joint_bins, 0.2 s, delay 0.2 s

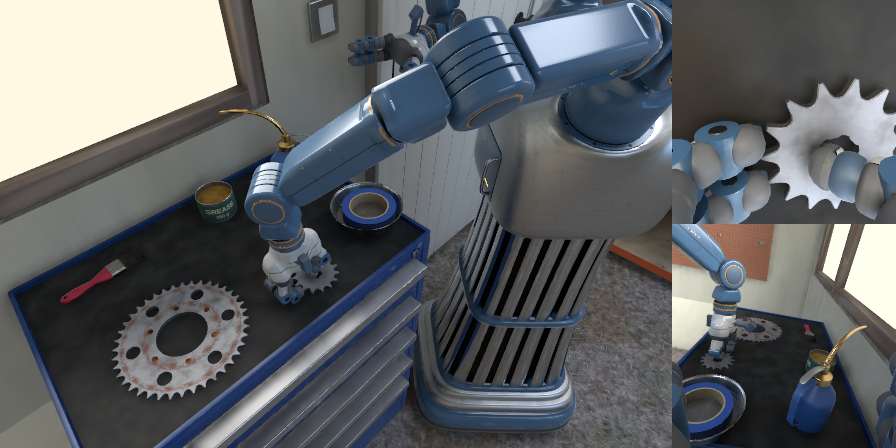R joints 4 45 -13 145 -57 -85 65, 413 -51 247, 69 72 -7, 72 -68 12, 115, tips 0 -72 116, 15 70 117, -15 70 117. L joints 28 71 16 58 141 -56 -134, 568 323 15, -7 -7 -100, -72 -69 10, 21, tips 0 25 108, 16 -19 109, -16 -19 110. Torso joints 403. Camera 453 798 618, 7 -72 -70, -100 -4 -5

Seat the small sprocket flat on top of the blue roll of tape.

128 128 128 128 128 128 128 255 128 128 128 128 128 128 128 128 128 128 123 129 132 128 126 129 14 128 127 128 128 128 128 128 129 128 128
